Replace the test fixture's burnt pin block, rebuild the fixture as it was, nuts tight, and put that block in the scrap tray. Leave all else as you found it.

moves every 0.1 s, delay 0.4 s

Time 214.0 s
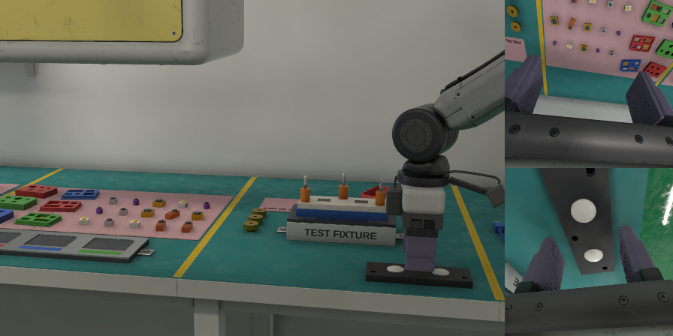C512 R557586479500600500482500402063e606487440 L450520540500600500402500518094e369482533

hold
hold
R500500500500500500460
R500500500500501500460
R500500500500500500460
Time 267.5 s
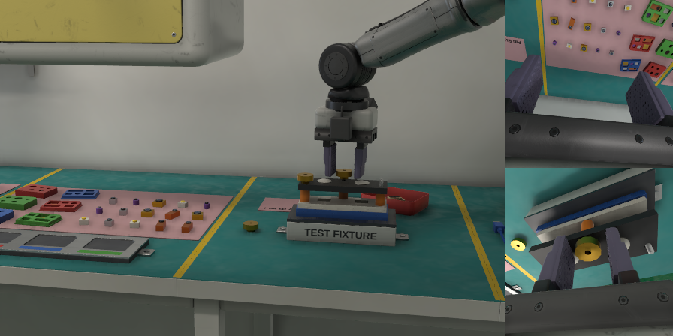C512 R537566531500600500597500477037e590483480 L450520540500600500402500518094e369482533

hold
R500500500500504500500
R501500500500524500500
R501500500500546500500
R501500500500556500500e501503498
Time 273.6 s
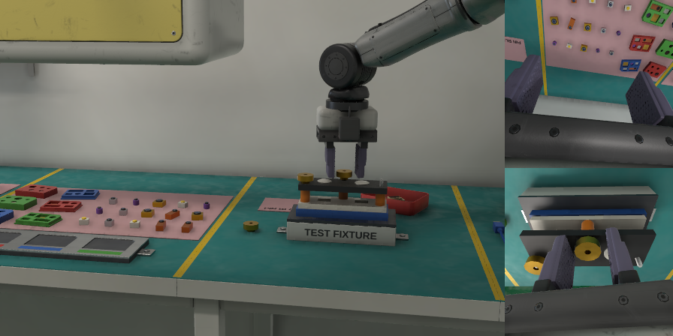C512 R537566531500600500600500510037e589482481 L450520540500600500402500518094e369482533

R501500501500525500500
R501500501500546500500e501504498
R501500501500556500500
R501500501500558500500
R501500501500558500500e501504498
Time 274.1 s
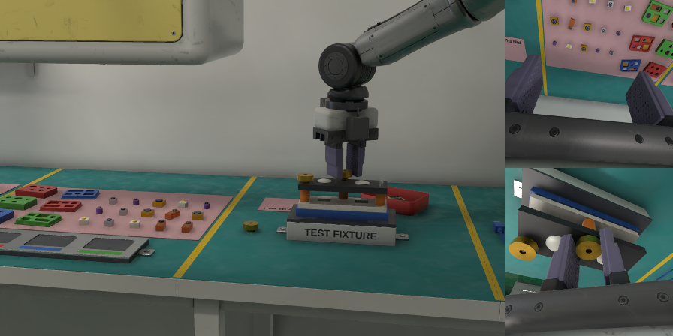C512 R537566531500600500595500532025e589481481 L450520540500600500402500518094e369482533

R501500501500557500500
R501500501500558500500
R501500500500558500500
R501500500500557500500e500506498
R501500500500557500500
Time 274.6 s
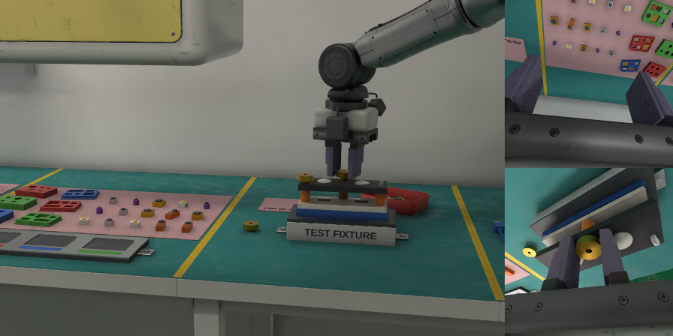C512 R537566531500600500575500434025e590484479 L450520540500600500402500518094e369482533

R501500500499558500500
R501500500499558500500e501506497
R501500500499557500500
R501500500499558500500
R501500500500558500500e501505497
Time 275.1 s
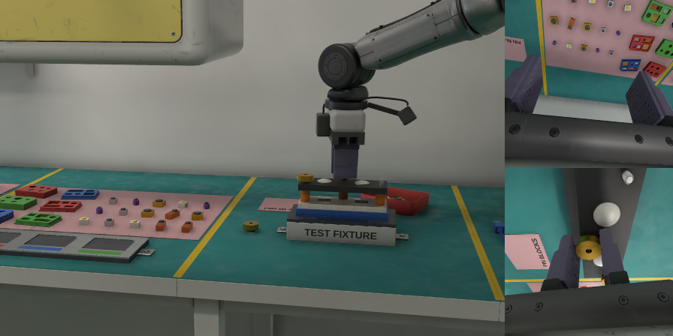C512 R537566531500600500487500401025e590487478 L450520540500600500402500518094e369482533

R501500500500558500500
R501500500500557500500
R501500500500557500500e500506497
R501500500500558500500
R501500500500558500500
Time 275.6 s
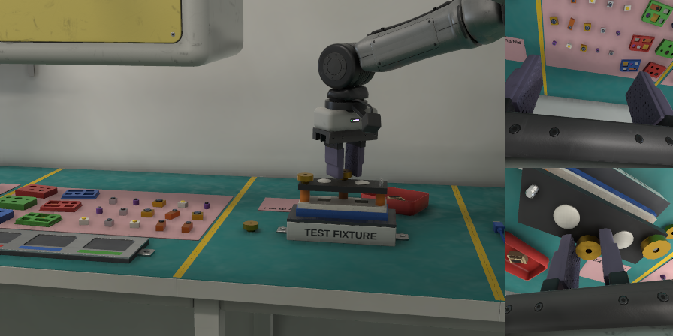C512 R537566531500600500403500477025e591492476 L450520540500600500402500518094e369482533

R501500500500557500500e500506497
R501500500500557500500
R501500500500558500500
R501500500500554500512e500506497
R501500500500533500500
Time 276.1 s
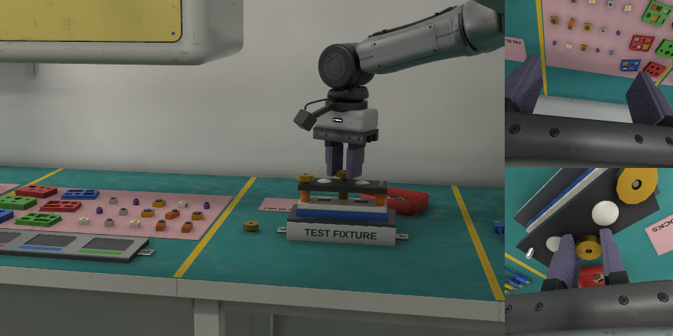C512 R537566531500600500427500568025e591495474 L450520540500600500402500518094e369482533

R501500500500512500500
hold
hold
hold
hold
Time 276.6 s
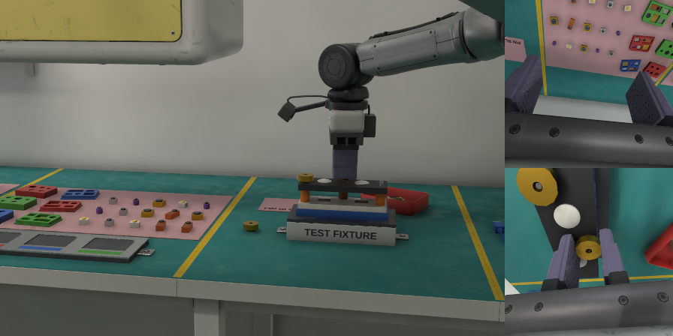C512 R537566531500600500511500599025e591498473 L450520540500600500402500518094e369482533

hold
hold
R499500500500475500500
R499500500500451500500
R500500500500443500500e500491505
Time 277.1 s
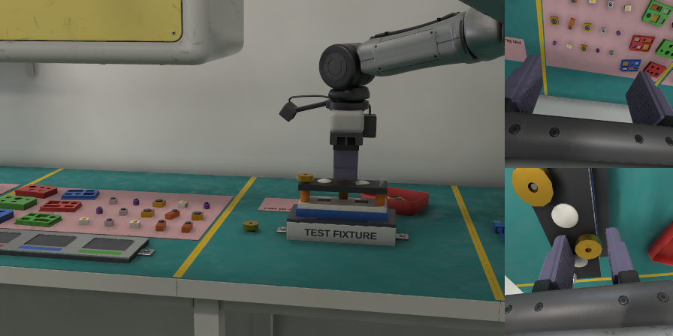C512 R538566531500600500513500599037e591498473 L450520540500600500402500518094e369482533

R500500500500443500500
R500500501500443500500
R499500500500443500500e500491504
R500500500500443500500
R500499500500442500500
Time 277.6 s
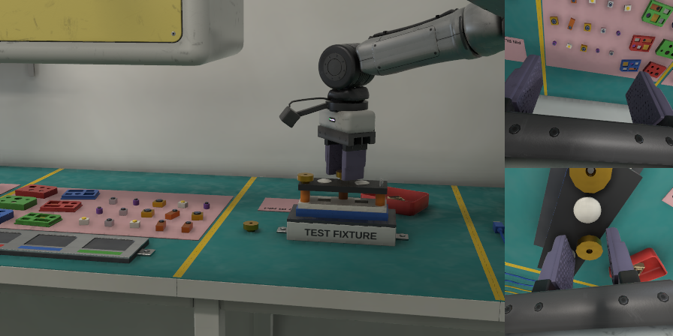C512 R537566531500600500438500579037e591495474 L450520540500600500402500518094e369482533

R500500500499443500500
R500500500500443500500e499493504
R500500500500443500500
R500500500500442500500
R500500500500442500500e499492504
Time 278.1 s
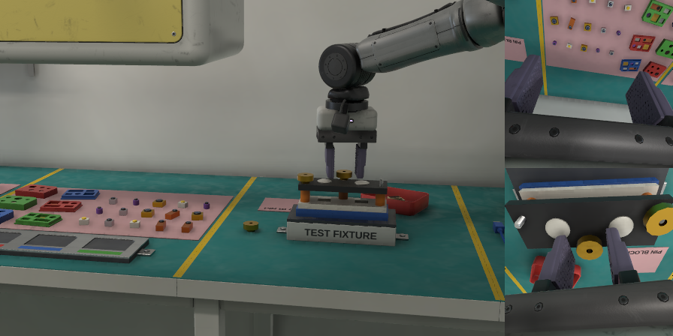C512 R537566531500600500400500492037e591492476 L450520540500600500402500518094e369482533

R500500500500443500500
R500500500500443500500
R500500500500442500500
R500500500500442500500e499491504
R500500500500442500500
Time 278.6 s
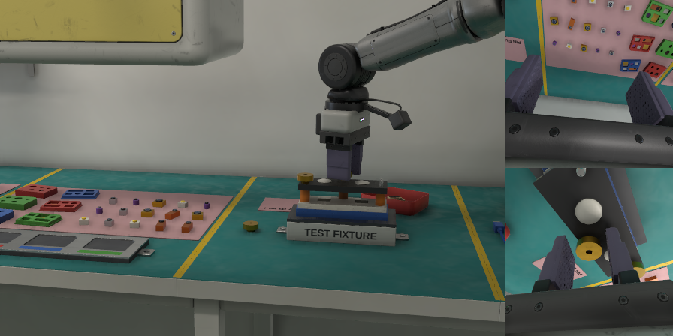C512 R537566531500600500460500408037e590488477 L450520540500600500402500518094e369482533

R500500500500443500500
R499500500500443500500
R499500500500443500500e498493504
R500500500500443500500
R500499501500442500500
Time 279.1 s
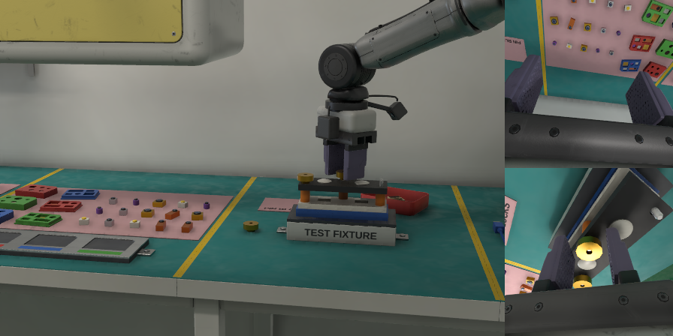C512 R537566531500600500563500423037e590485479 L450520540500600500402500518094e369482533

R500500500500447501478e499493503
R500500500500467501500
R501500500500488500500
R500500500
R500500500500504500500
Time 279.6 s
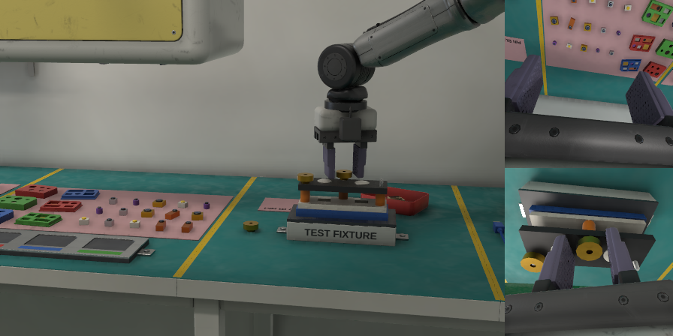C512 R537566531500600500598500520037e589482481 L450520540500600500402500518094e369482533

R500500500500525500500
R500500500500547500500
R500500500500556500500
R500500500500557500500e501504498
R500500500500557500500
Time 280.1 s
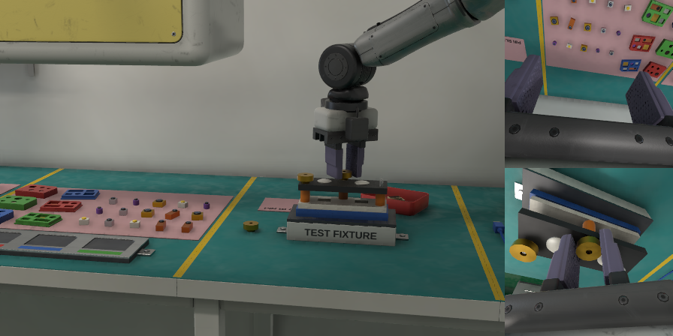C512 R537566531500600500595500532025e589480481 L450520540500600500402500518094e369482533

R499500500500557500500
R499500500499557500500
R499500500499557500500e500504499
R499500500499558500500
R499500500499558500500
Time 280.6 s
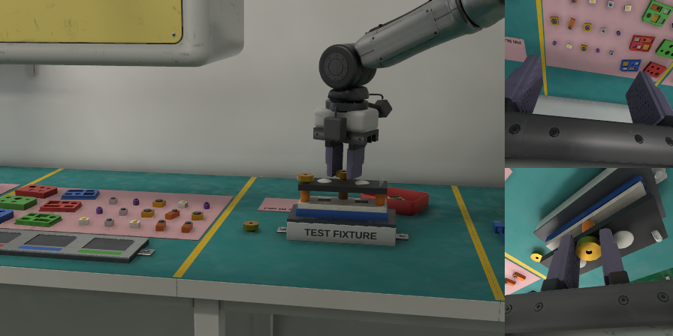C512 R537566531500600500575500433025e590484480 L450520540500600500402500518094e369482533

R499500500499558500500
R499500500499557500500e500505498
R499500501500557500500
R499500501500557500500
R499500501500558500500e501506497
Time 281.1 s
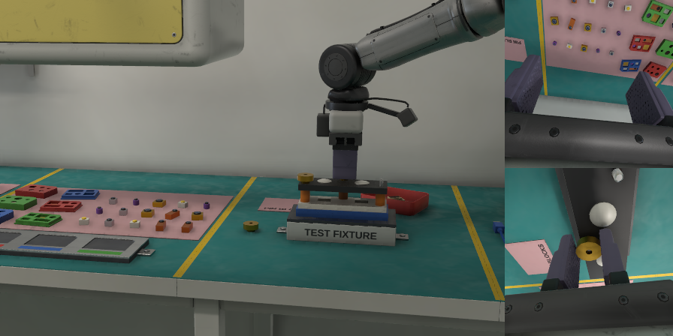C512 R537566531500600500476500403025e590487478 L450520540500600500402500518094e369482533

R499500501500558500500
R500500501500557500500
R500500501500558500500e500507497
R500500501500558500500
R500500501500557500500
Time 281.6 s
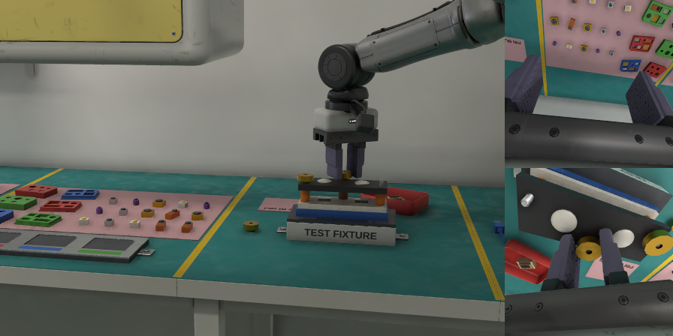C512 R537566531500600500403500477025e591491476 L450520540500600500402500518094e369482533

R500500501500558500500e499507498
R500500501500558500500
R500500501500557500500e500506497
R501500501500553500512
R501500501500534500500
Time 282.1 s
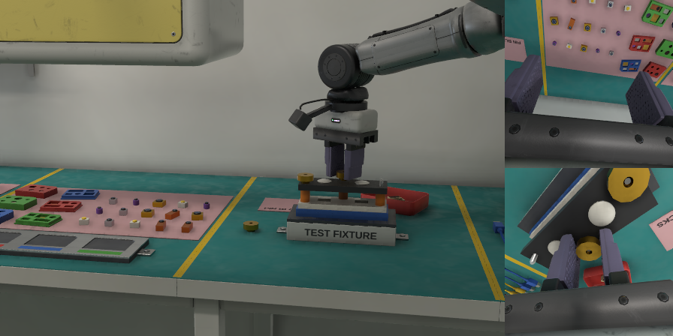C512 R537566531500600500443500582025e591496474 L450520540500600500402500518094e369482533

hold
R501500500500502500500
hold
hold
R499501500
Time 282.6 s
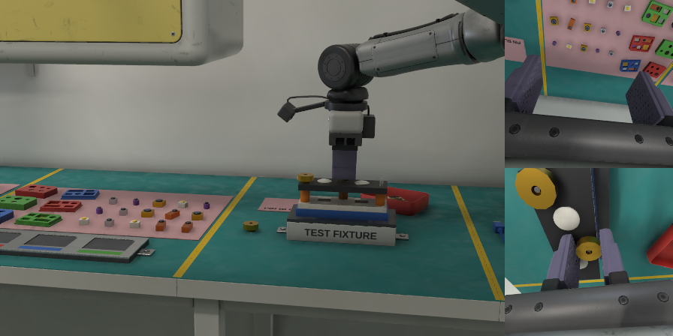C512 R537566531500600500513500599027e591498473 L450520540500600500402500518094e369482533

hold
R500500500
hold
hold
R500500500500476500500
R500500500500451500500e501490504
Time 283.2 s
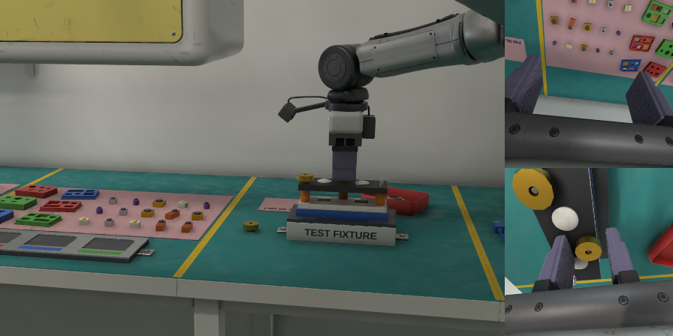C512 R537567531500600500513500599037e590499473 L450520540500600500402500518094e369482533

R500500500500443500500
R500499500500443500500
R499500500500442500500
R500500500500443500500e500492504
R500500500500443500500
R500500501500442500500
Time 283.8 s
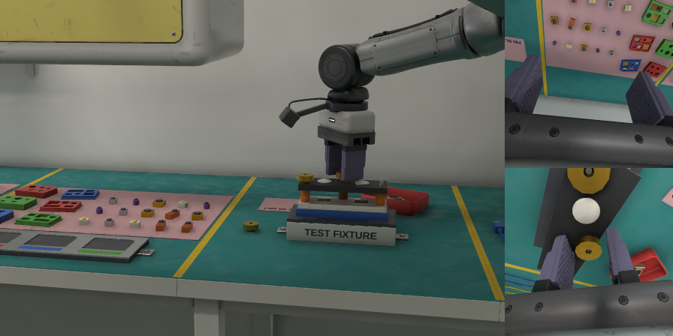C512 R537567531500600500447500585037e591496474 L450520540500600500402500518094e369482533

R500500500500442500500e499492504
R500500500500443500500
R500499500500442500500
R500500500500443500500e499493504
R500500500500443500500
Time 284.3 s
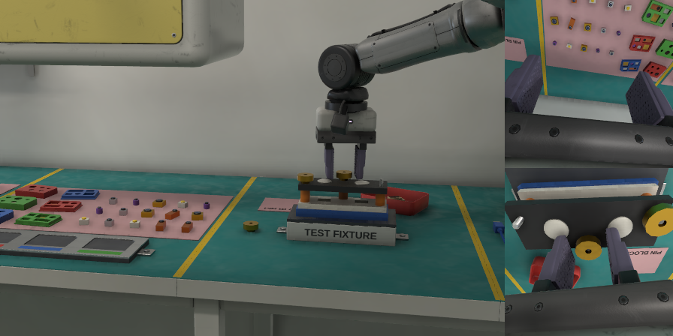C512 R537567531500600500400500493037e591493476 L450520540500600500402500518094e369482533

R500500500500442500500
R500500500500443500500e499492504
R500500500500443500500
R500500500500443500500
R500500500500443500500
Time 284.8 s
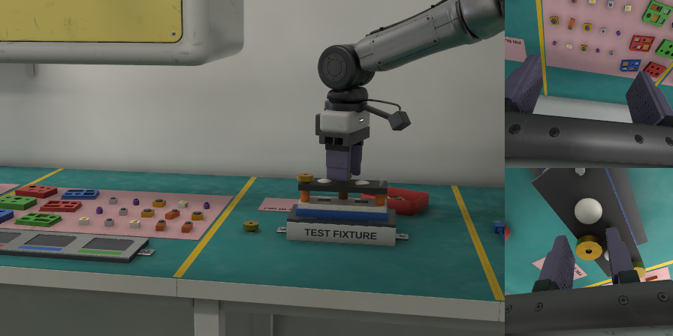C512 R537567531500600500461500408037e590488478 L450520540500600500402500518094e369482533

R500500500500442500500e499493503
R500500500500442500500
R500500500500443500500
R500500500500443500500e499492503
R500499500500443501500
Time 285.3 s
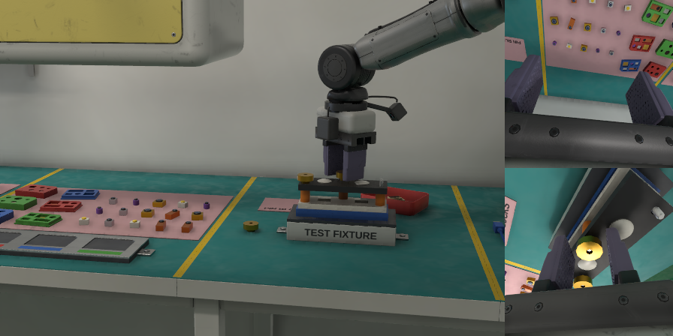C512 R537567531500600500571500430037e590484480 L450520540500600500402500518094e369482533

R500500500500447500478
R500500500500467500500
R500500500500488500500
hold
R500500500500504500500
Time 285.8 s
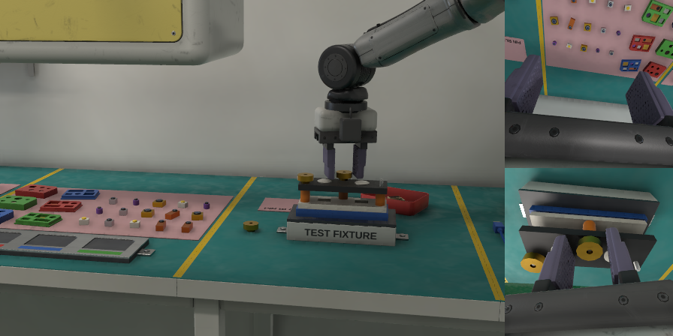C512 R537566531500600500598500519037e589482481 L450520540500600500402500518094e369482533

R500500500500524500500e500500500
R500500500500546500500
R500500500500556500500
R500500499500557500500e501504498
R500500500500558500500
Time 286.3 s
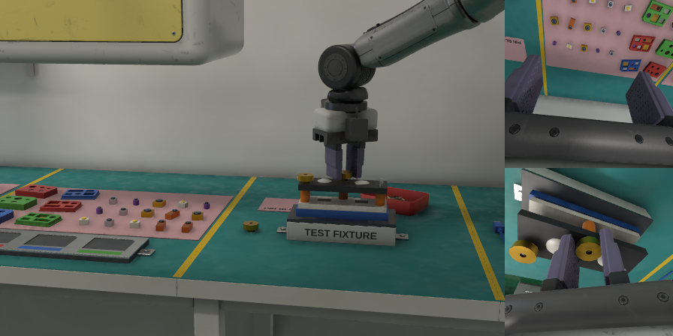C512 R537567531500600500595500532026e589481481 L450520540500600500402500518094e369482533

R499500500500558500500
R499500500500557500500
R499500500500557500500e501506497
R499500500500557500500
R499500500500558500500
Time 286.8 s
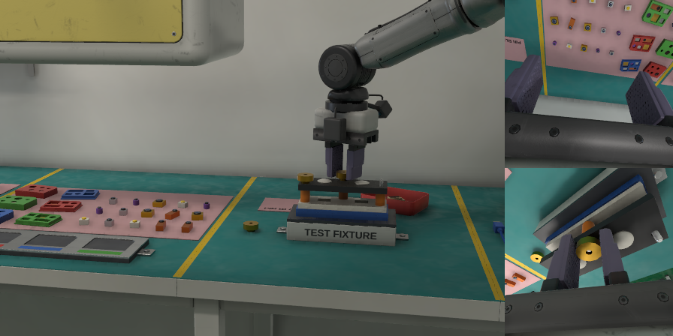C512 R537567531500600500567500425025e590484480 L450520540500600500402500518094e369482533

R499500500500557500500e500504499
R499500500500557500500
R499500501500557500500
R499500501500558500500
R499500501500558500500e501505497
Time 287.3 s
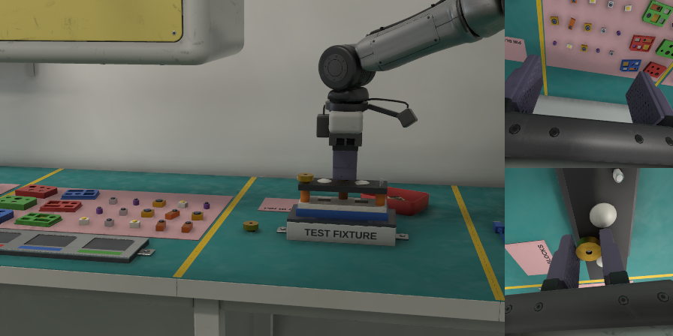C512 R537567531500600500475500403025e590488478 L450520540500600500402500518094e369482533

R499500501500558500500
R499500501500557500500
R500500501500557500500
R500500501500558500500e501504497
R500500501500558500500
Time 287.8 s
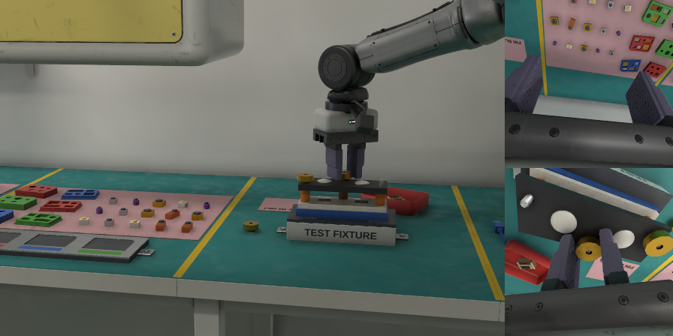C512 R537567531500600500403500477025e590491476 L450520540500600500402500518094e369482533

R500500501500558500500
R500500501500557500500
R500501501500548500500e500504498
R500501500500538500500
R500501500500532500500
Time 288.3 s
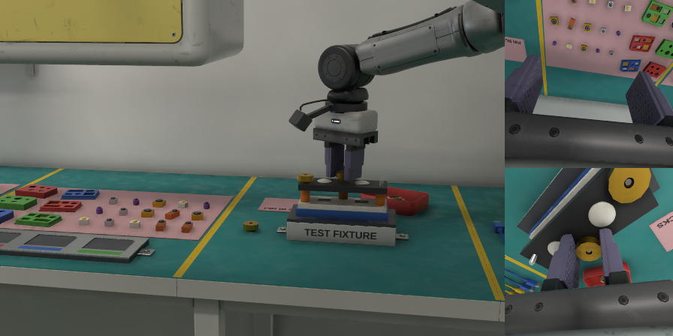C512 R537567531500600500434500575026e591495475 L450520540500600500402500518094e369482533

R500500500500526500511
R500500500500516500500
hold
hold
hold
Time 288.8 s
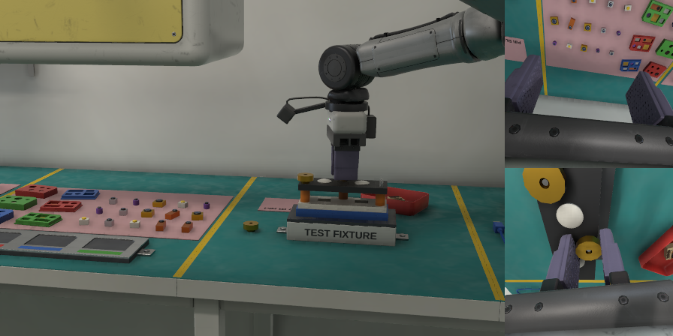C512 R537567531500600500504500600026e591498473 L450520540500600500402500518094e369482533

hold
R500493500
R499485500500498500500
R495475501500492500500
R490470501500486500500
R480475501500479500500
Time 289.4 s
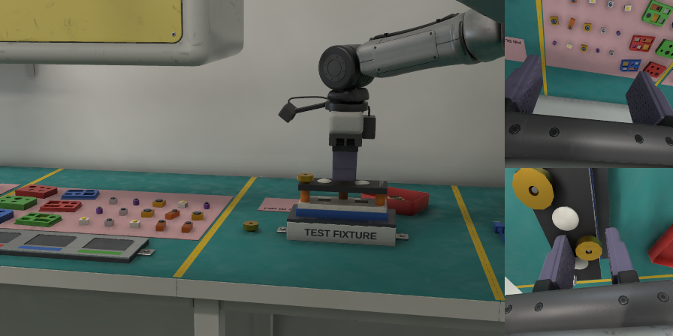C512 R537567531500600500513500599037e591498473 L450520540500600500402500518094e369482533

R469487501500472500500e488493520
R459501501500462500500
R454513502500453500500
R453523501500448500500
R456529501500448500500e468510528
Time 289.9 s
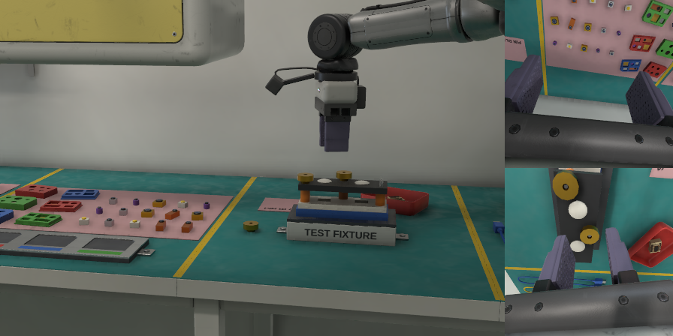C512 R529554531500600500481500598037e589493478 L450520540500600500402500518094e369482533

R460534501500452500500
R467537502501460500500
R478538500500473500500
R488535499500486500500
R496527500500494501500
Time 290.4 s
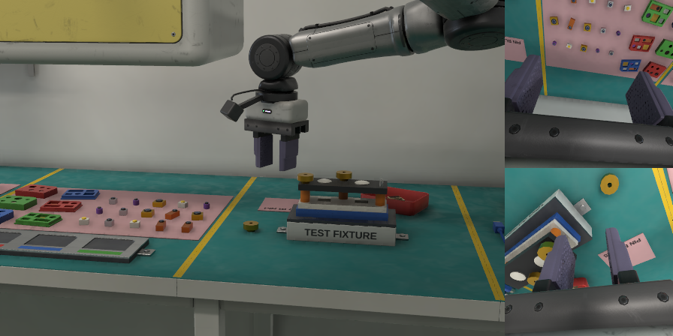C512 R506564532500600500414500551037e576497490 L450520540500600500402500518094e369482533

R500519500
R501509501
hold
hold
R500504500
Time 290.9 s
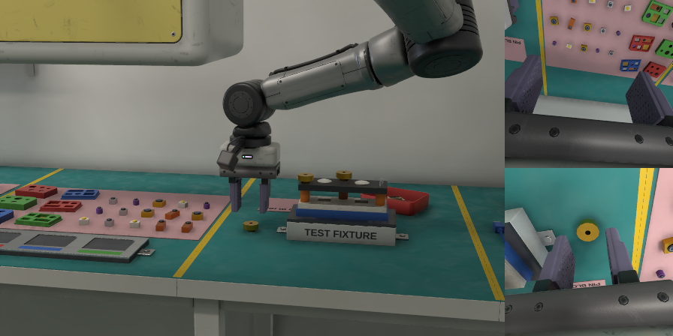C512 R498582532500600500402500517037e565507495 L450520540500600500402500518094e369482533

R500508500
R500511499
R500511499
R500509500e497502501
R500505500501501499500
R500502501
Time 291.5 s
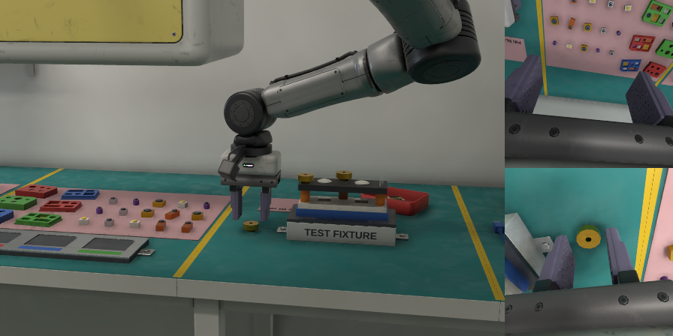C512 R498586533500600500402500518037e564509495 L450520540500600500402500518094e369482533

R500501500500500500500
hold
R500500500500500500463
hold
hold
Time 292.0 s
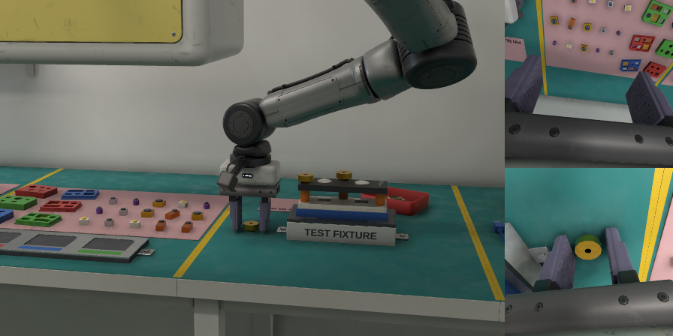C512 R498589533500600501402500518037e563510495 L450520540500600500402500518094e369482533

hold
hold
hold
hold
hold
R500493500
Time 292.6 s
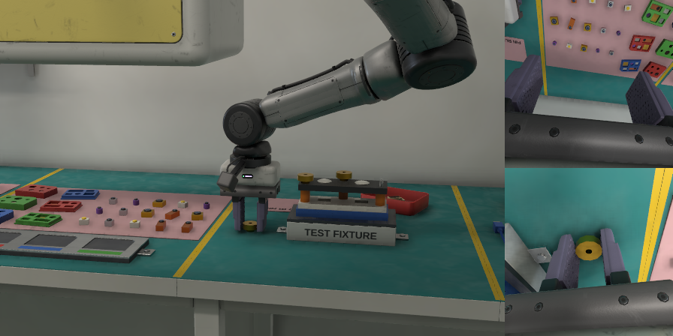C512 R498590532500600500402500518026e563510495 L450520540500600500402500518094e369482533

R500485500500499500500
R501475500500494500500
R503468500500486500500
R508463499500472500500e514471503
R514464497500458500500e517467501
R519469496499451500500e519469497
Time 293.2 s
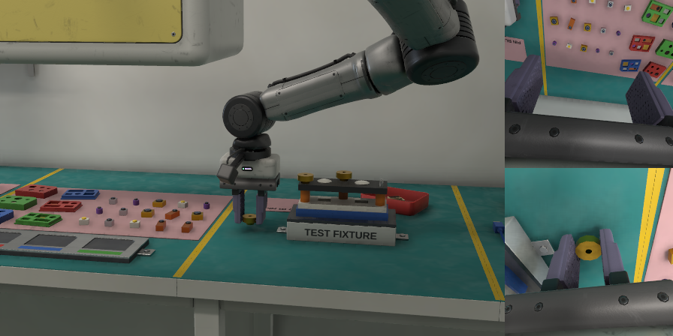C512 R498585532500600500401500516026e564509495 L450520540500600500402500518094e369482533

R521475496499449500500e519473494
R522481495500448500500e518476492
R523484495500447500500e517480490
R524488495500447500500e516482489
R524490495500448500500e516483488
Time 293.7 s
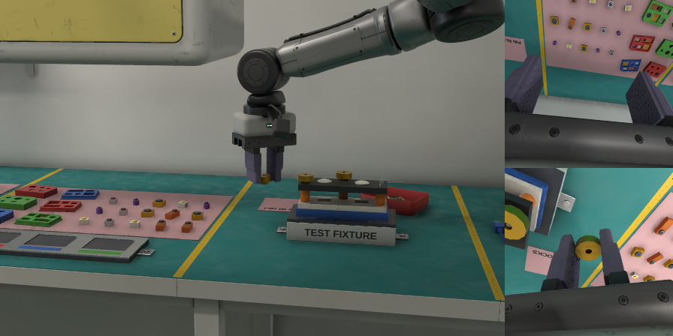C512 R505567531500600500413500450026e572494495 L450520540500600500402500518094e369482533

R524492495500448500500e514486488
R524494495500448500500e514487487
R525495495501448500500e514487486
R526496495500447500500e514489485
R526497495500448500500e514490484
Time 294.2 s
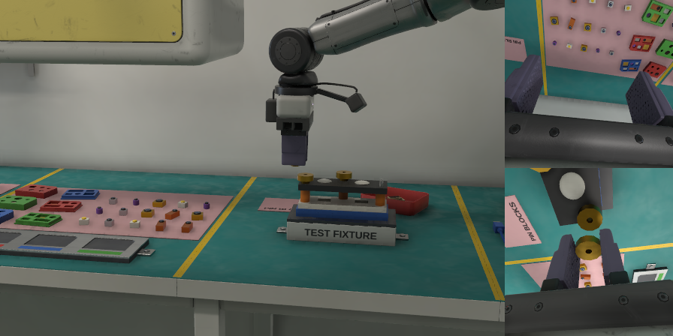C512 R519559528500600500505500400026e583481488 L450520540500600500402500518094e369482533

R528499494500448500500e514490483
R530500493500448500500e515492481 Le499498500
R532502493500449500500e514493480
R534505493500453500500
R533509494501461500500
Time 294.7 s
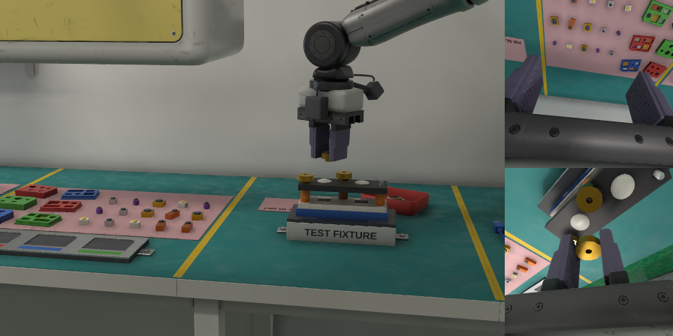C512 R532557525500600500581500441026e589476481 L450520540500600500402500518094e369482533

R524510495501474500500
R513509497500486500500
R505505500500494500500
R501502500
hold
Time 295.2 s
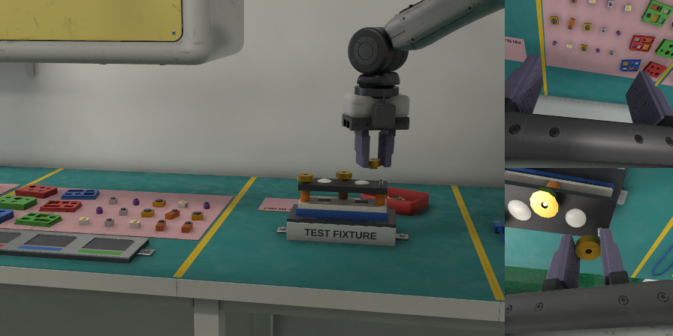C512 R550561521500600500597500523026e598474469 L450520540500600500402500518094e369481533

hold
R500502500500499500500
R500503500
R500504500
R500504500
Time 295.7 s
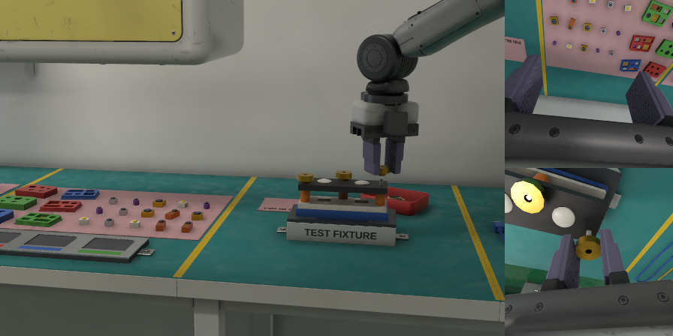C512 R551562521500600500596500528026e598475468 L450520540500600500402500518094e369481533

R499504500
R499504500
R500504500
R500504500
hold
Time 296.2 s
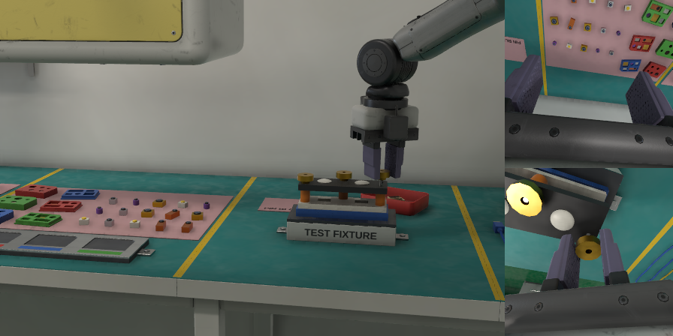C512 R551564521500600500596500529026e598476469 L450520540500600500402500518094e369481533

hold
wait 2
R500501501500524500500
R500501501500548500500e499503501
R500501501500557500500
R500501501499558500500
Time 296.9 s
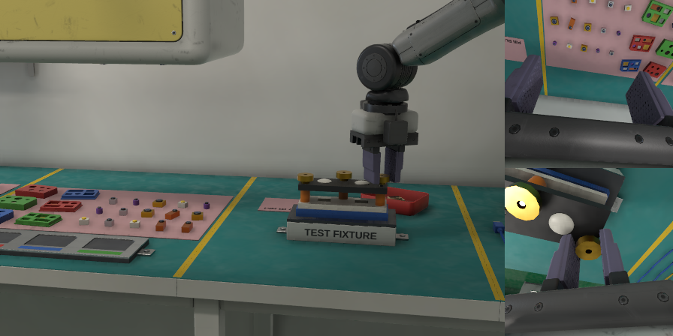C512 R551566521500600500596500529026e597476469 L450520540500600500402500518094e369481533

R500501501499559500500
R500501501500558500500e501506497
R500501501500558500500
R500500501500558500500e500504499
R500500501500558500500
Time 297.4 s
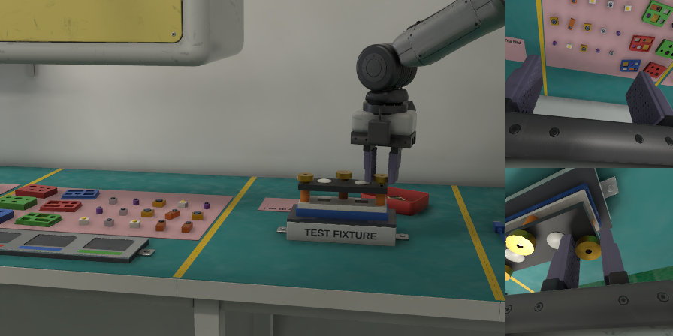C512 R551566521500600500583500444026e598479467 L450520540500600500402500518094e369481533

R500500501499558500500
R500500500499557500500
R500500500500557500500e500502499
R500500500499557500500
R500500500499558500500
